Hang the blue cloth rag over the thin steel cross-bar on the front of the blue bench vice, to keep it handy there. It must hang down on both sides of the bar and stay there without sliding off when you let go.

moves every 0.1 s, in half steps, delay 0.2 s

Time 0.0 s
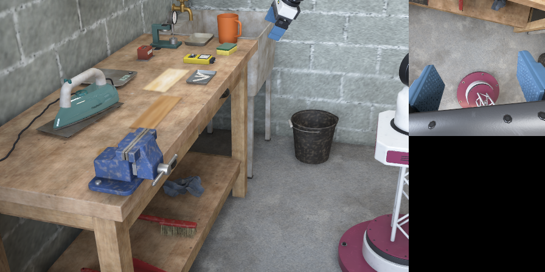C527 R545615667458586528500469595094e695507712

hold
R500512504
R499532513499502502500
R499560527496506502500
R499586538495508501500
R498604545494510503500
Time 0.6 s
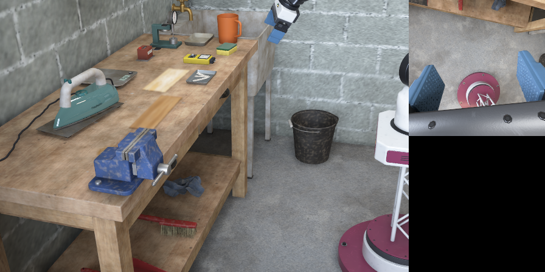C527 R545621670457586528502470595094e694508712

R497616549495512504500
R498620552495512504500
R497622554494510503500
R497622554493510505500
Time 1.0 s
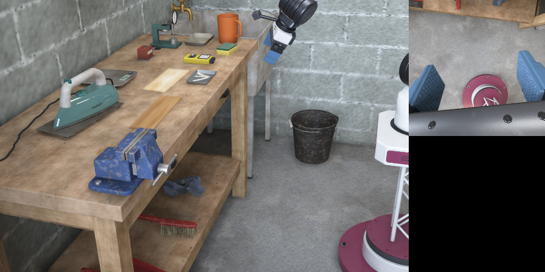C527 R544645680458586528511474596094e684510709

R498620552493512505500
R498620552494512503500
R498620552495510504500
R497622554495510504500
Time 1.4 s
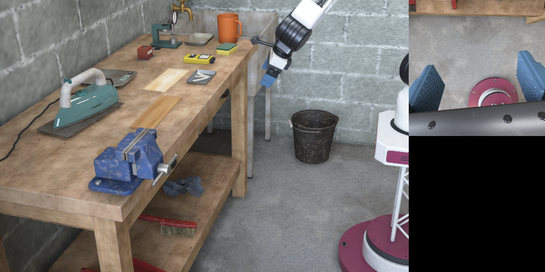C527 R543670691458587527519480596094e670515706

R497622554493512505500
R498622552493512505500
R496620551495510504500
R495620553495510504500
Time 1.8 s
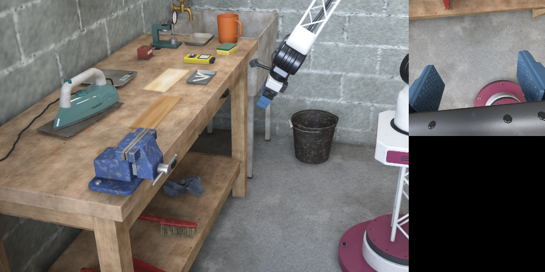C527 R542696702457587526527485595094e654526706

R495618553494510506500
R492618555494512506500
R487616555494510506500e473606519
R480614555495510504500e476610521
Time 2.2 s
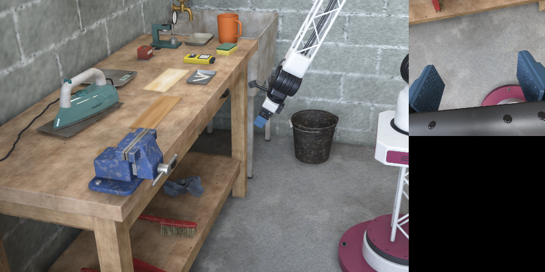C527 R541721713457586526535490593094e644544708

R475610555497508505500e478612522
R470608557498508508500
R463604557498508508500
R457600559498508508500e463604525
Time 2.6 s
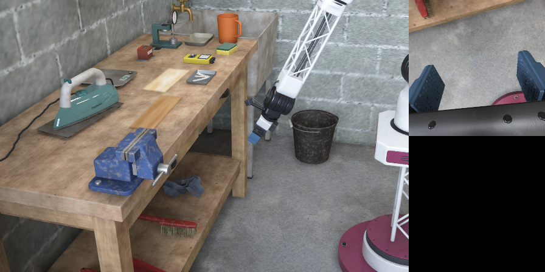C527 R536745724456586526541494591094e637567713

R453596558498506508500e443592527
R448590555500504507500e436584528
R443584555500504507500e448588526
R440578556502504508500e463594525
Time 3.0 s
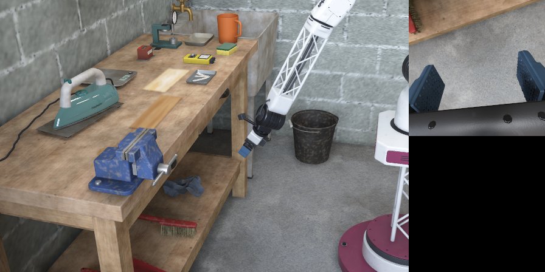C527 R527766736454585527546497589094e626587719

R436576556501504510500e469600526
R429574556501504510500e469600526
R427570555504502509500e463596525
R425564554504502509500e457588526
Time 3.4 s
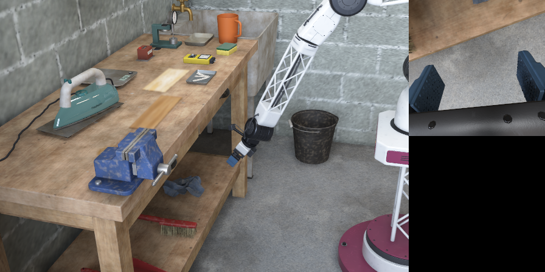C527 R514783748450582528549499587094e617607724

R424562553504502509500e456586525
R419556553504500509500
R418552550504500509500
R419548548506500510500
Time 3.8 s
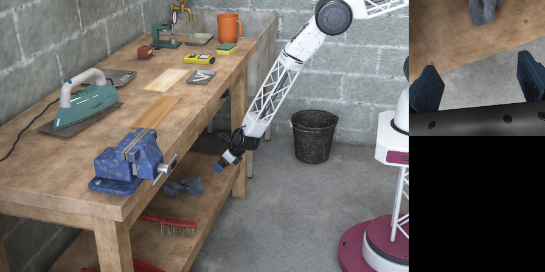C527 R499797759447579531550500587094e607625730

R420548547507500508500
R420546547505500507500
R422544548504500509500
R424542544504500509500
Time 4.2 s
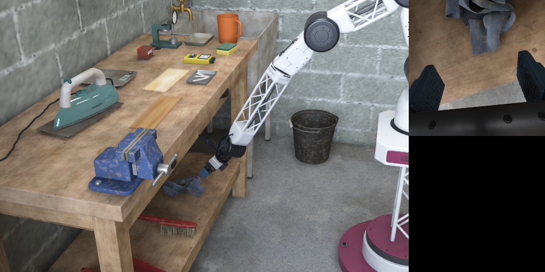C527 R483807769443575533550500587094e598641735

R434538538505500507500
R446526529e461540517
R466516520502500504500e467518513
Re483506506
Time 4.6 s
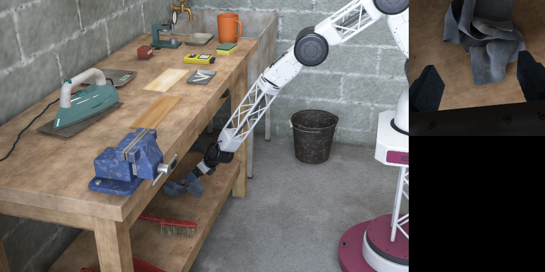C527 R470816777440572535550500587094e591654739

hold
hold
hold
R503520502497500494500
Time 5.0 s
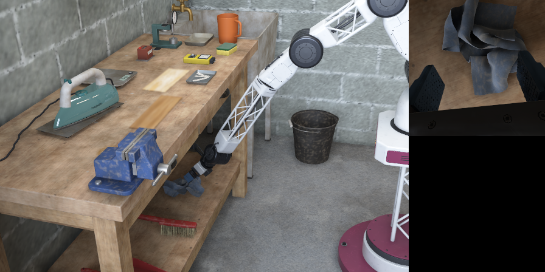C527 R468816778439571535550500587094e589655740

R510542503494498487500
R511558504491496483500
R512562502490496485500
R510560503491498488500
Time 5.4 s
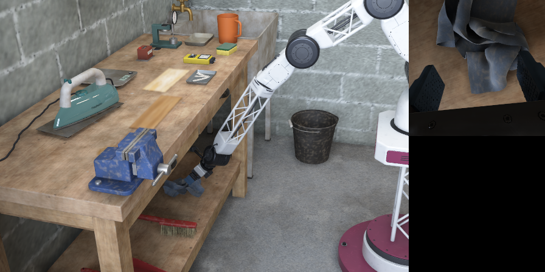C527 R470824778444577532549500587094e584657742

R508554502494500490500
R502544501
R503538499
R503532499
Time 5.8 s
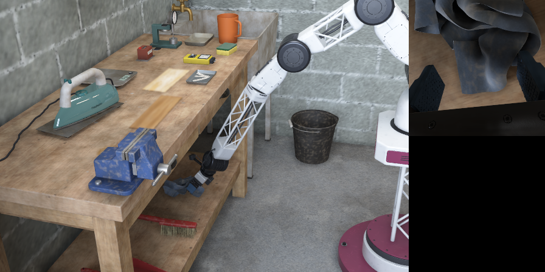C527 R471835779449582528548500588094e577662745

R500526500
R499514502
hold
hold
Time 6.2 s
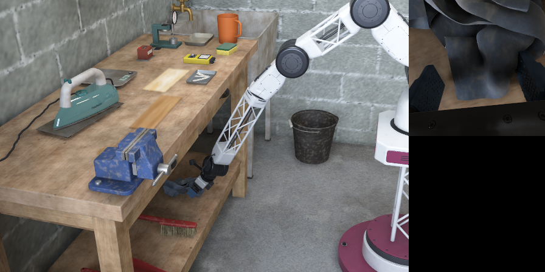C527 R471841779450582528548500588094e577667745

R500502500500498500460
R500500500500498500460
R500500500500500500460
hold
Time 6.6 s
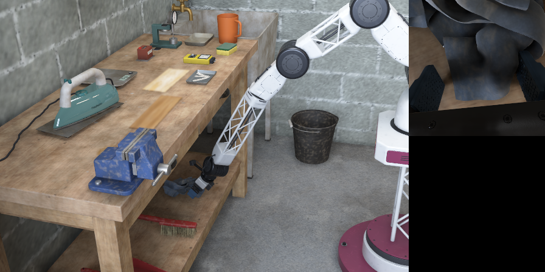C527 R471841779449582527548500588094e578667745

R500502500500500500460
R500500500500500500490
R500500500500500500490
R500502500500500500490
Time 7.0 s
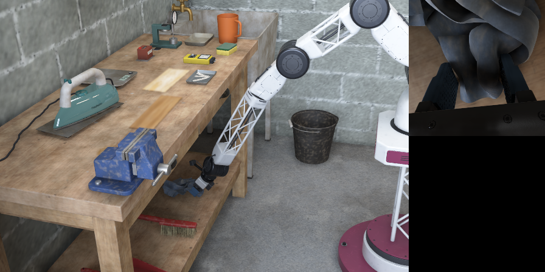C527 R471841779449582528548500588044e577667745

R500502500500500500490
R500500500500500500490
R500500500500500500490
R498502499500500500490
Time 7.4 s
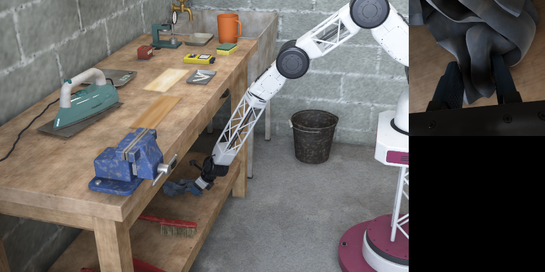C527 R471841779449582528548500588034e577667745

R500500500500500500490
R500500500500500500490
R500500500500500500490
R500502500500500500493
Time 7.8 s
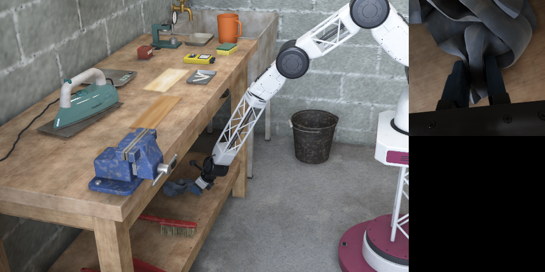C527 R471841779450582528548500588014e577667745

R500500500500500500493
R500500500500500500495
hold
hold
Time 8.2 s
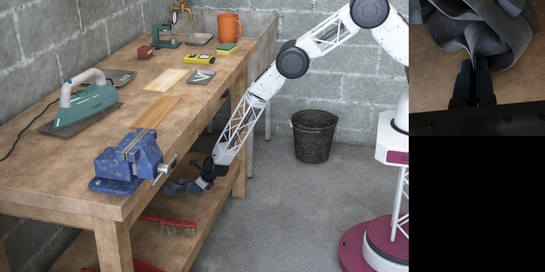C527 R471841779450582528548500588004e577667745

hold
R500502500500500500490
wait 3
R500478500
R505454499
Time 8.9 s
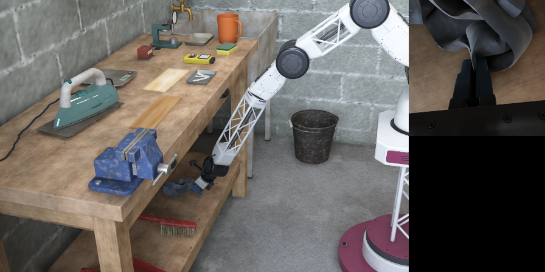C527 R471841779449582528548500588004e577667745

R514434496e512432495
R528430491501500503500e526428492
R540426486502500504500e532422488
R554432482502500504500e529418489
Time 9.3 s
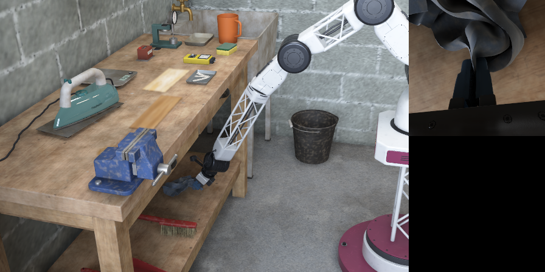C527 R474831778449582528548500588004e581656744

R548444484502500504500e527430490
R537458487502500504500e527452490
R522476494
R508492498
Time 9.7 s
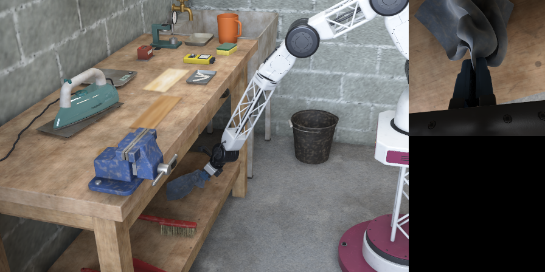C527 R483818775446579529548500588004e588642741

hold
hold
hold
hold
